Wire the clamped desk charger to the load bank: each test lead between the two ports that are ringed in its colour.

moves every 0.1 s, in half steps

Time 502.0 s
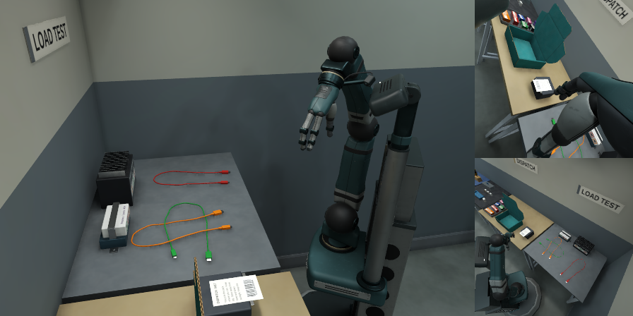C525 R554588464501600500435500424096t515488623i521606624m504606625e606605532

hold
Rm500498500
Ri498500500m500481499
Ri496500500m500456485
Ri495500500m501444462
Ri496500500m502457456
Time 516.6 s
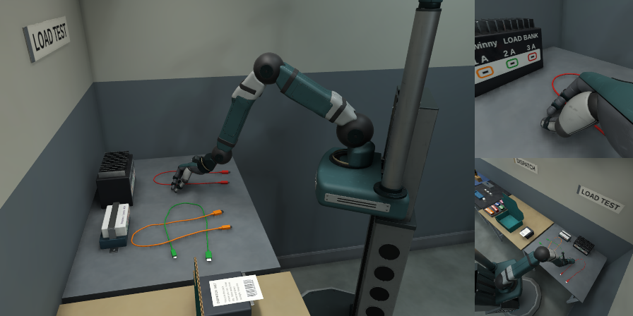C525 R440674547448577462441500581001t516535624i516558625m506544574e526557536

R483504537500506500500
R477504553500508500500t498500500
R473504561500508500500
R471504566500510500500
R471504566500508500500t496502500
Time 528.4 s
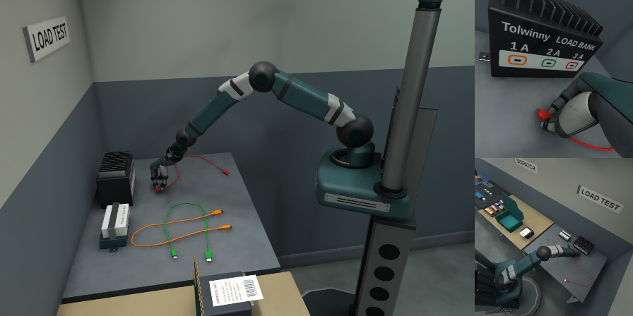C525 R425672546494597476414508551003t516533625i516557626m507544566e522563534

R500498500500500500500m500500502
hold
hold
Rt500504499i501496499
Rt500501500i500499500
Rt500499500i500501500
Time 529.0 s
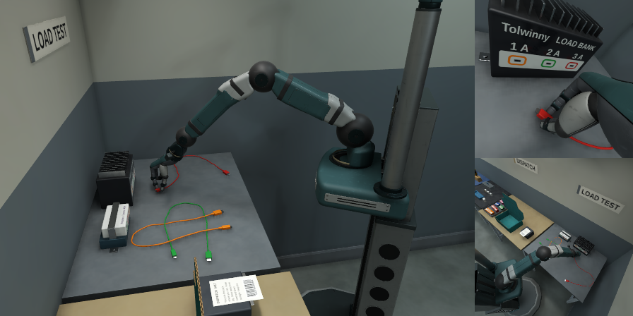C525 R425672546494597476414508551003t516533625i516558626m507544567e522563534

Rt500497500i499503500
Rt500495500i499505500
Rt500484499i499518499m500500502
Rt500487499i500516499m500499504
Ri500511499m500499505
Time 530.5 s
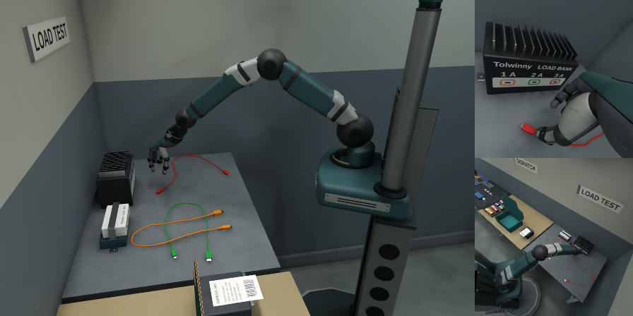C525 R426653549494597476415507552026t515519624i515575625m507543574e528553533

R501490502
hold
hold
R500482500
R500462500
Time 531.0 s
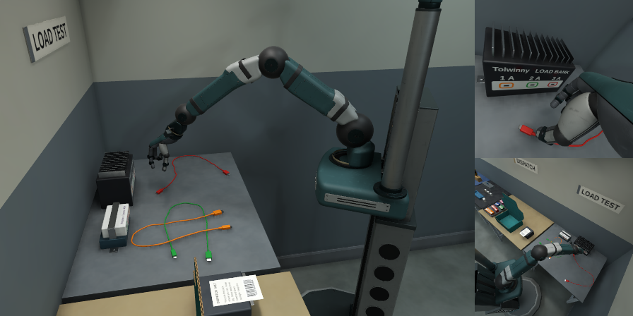C525 R426650549494597476415508552026t515519624i515575625m507543574e529552533

R500442500
R500432500
R500428500
R500432500
R500444500
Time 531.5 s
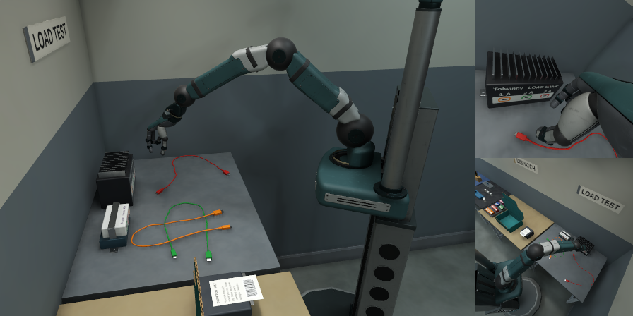C525 R426633549494597476415507552026t515519624i515575625m507543574e534545532

R500458500
R500480500
hold
R500500500
hold
hold
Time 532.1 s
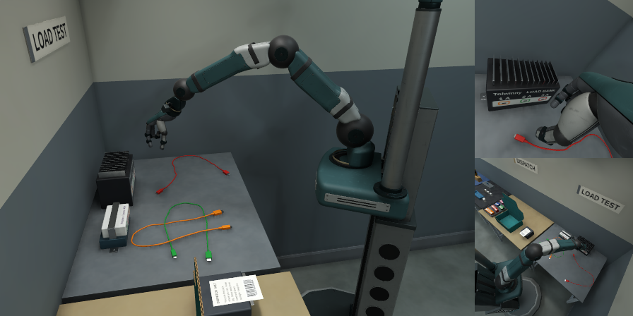C525 R426629549494597476415508552025t515519624i515575625m507543574e536543532

B495500498
B485500495
B474500491
B463500488
R502496499 B454501485
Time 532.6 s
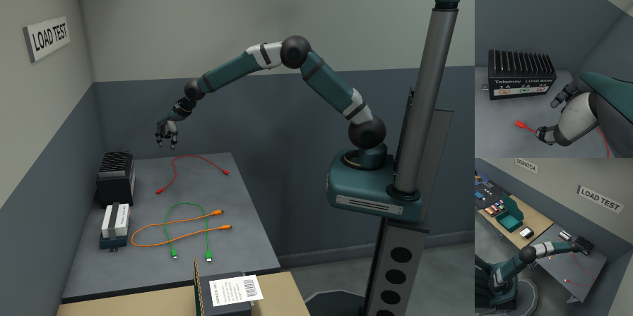C525 R438629549494597476416508554025t515519624i515575625m507543574e545543530

B446501482
B440501480
B435501480
R503500501 B431501477
B429502477
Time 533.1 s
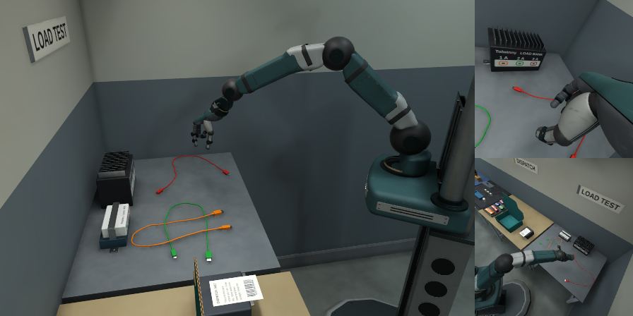C525 R472629550492597477421508560025t515519624i515575625m507543574e576543523

B429502477
R498500501 B431502478
B436501481
B442501482
R497502499 B448501483
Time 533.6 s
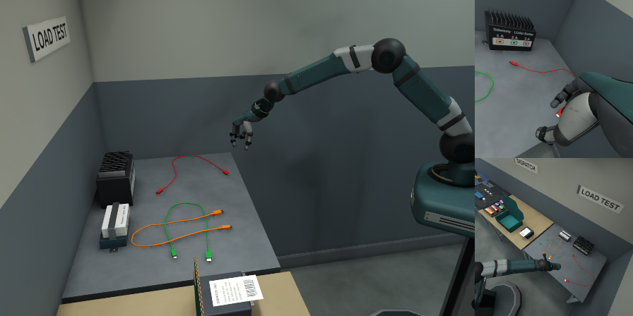C525 R506629548490597478425507566025t515519624i515575625m507543574e608544513

B456501485
B465501490
B476500493
B487500497
B496500501
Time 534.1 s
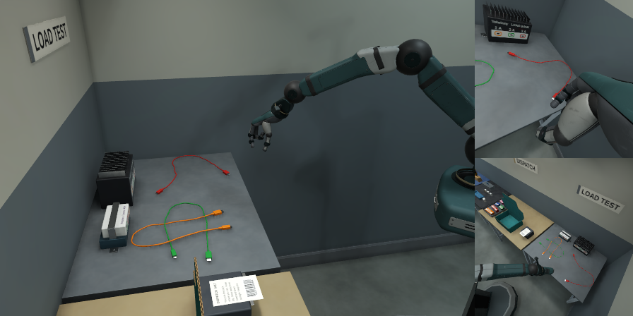C525 R520629546489597478427507568025t515519624i515575625m507543574e624543507

B499500510
B498500522
R501498497 B495500535
B493500547
R501500497 B491500557
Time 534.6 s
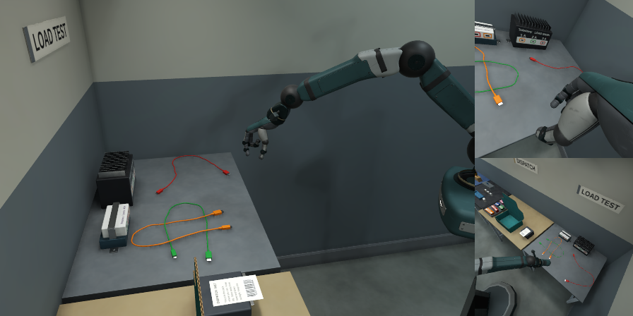C525 R515629525492597477420508560025t515519624i515575625m507543574e622543499

B490500565
B490500572
R500498500 B489499578
R500500500500498500500 B488499581
B488499582
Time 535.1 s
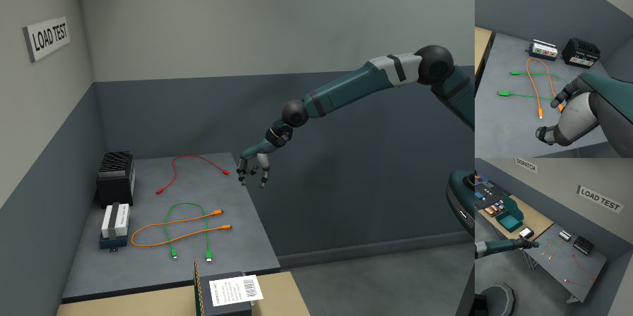C525 R513629473499597476407508536025t515519624i515575625m507543574e623544478

R502498500 B488499581
R500500500500500500500 B489499579
R500500500 B489499574
B490499567
B491500559
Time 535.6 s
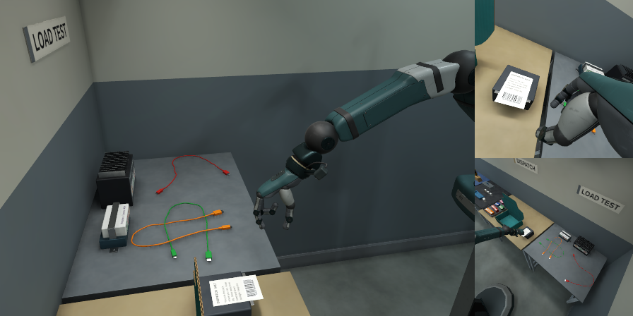C525 R524629423505597476401508510025t515519624i515575625m507543574e630544457

R500500502 B493500549
R498500502 B495500539
B496500527
R500500502 B498500515
R499500504 B501500505
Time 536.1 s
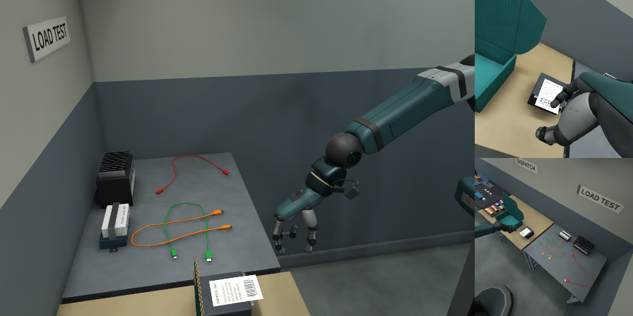C525 R533629405507597477400507499025t515519624i515575625m507543574e635544448

B509500500
B519500500
B530500500
B540500501
B549500502
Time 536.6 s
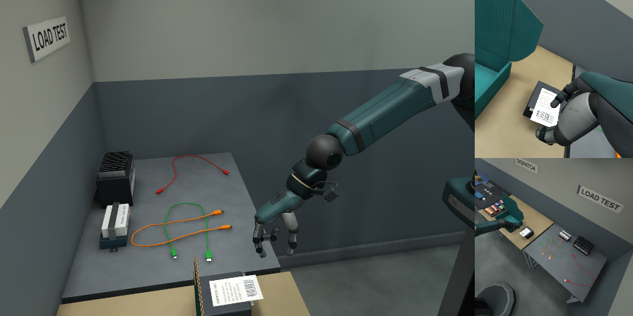C525 R519629402507597477400507499025t515519624i515575625m507543574e624543445

B556500503
B562500503
B566500504
B569500505
B571500505
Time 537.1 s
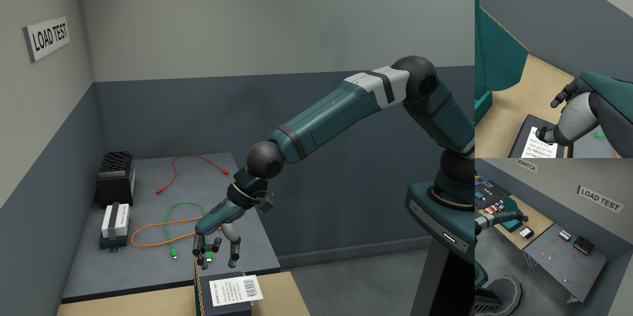C525 R487629392508597477400507498025t515519624i515575625m507543574e592543438

B571500505
B570500505
B566500505
B561500504
B555500504
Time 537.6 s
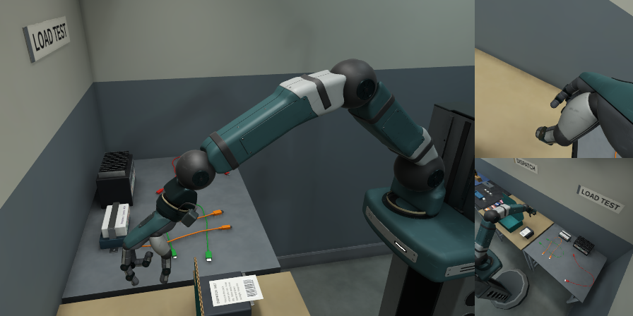C525 R454629382508597477400508496025t515519624i515575625m507543574e558543429

B547500503
R502498500 B539500503
B529500502
B519500501
hold
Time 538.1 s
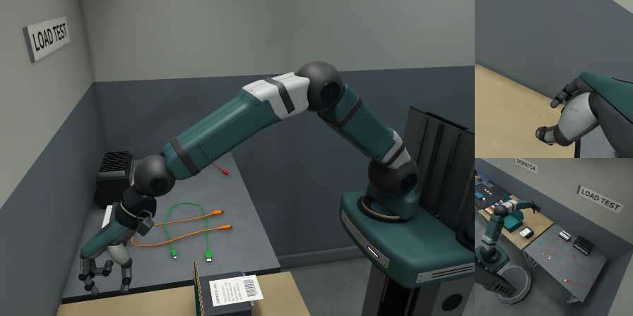C525 R439629377509597477400508495025t515519624i515575625m507543574e541544424

hold
hold
hold
hold
hold
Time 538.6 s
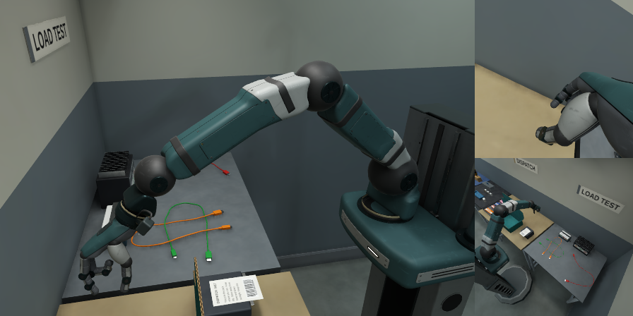C525 R440629377508597477400508495025t515519624i515575625m507543574e540544424

hold
E493502
E472508
E439516
E405525
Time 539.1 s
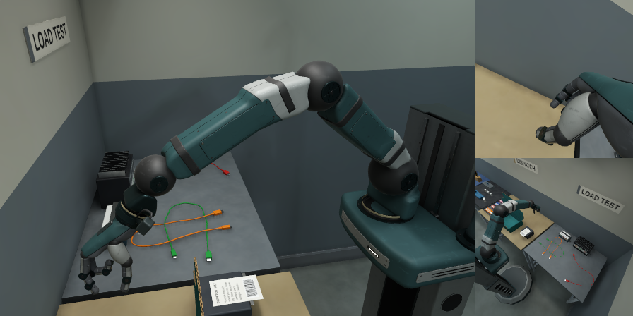C525 R440629377508597477400507495025t515519624i515575625m507543574e540544424

E382532
E375534
E388531
E417522
hold
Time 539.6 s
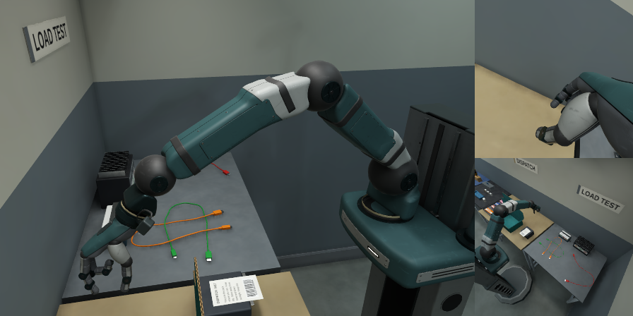C525 R440629377508597477400507495025t515519624i515575625m507543574e540544424

hold
hold
hold
hold
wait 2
R503500524500502500500
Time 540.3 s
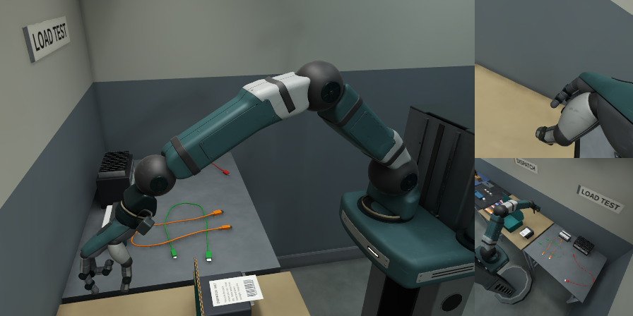C525 R440629377508597477400507495025t515519624i515575625m507543574e540544424

R507498550501506502500
R513496579501508502500
R515496601503510501500
R517496623506512501500
R519496638506514501500
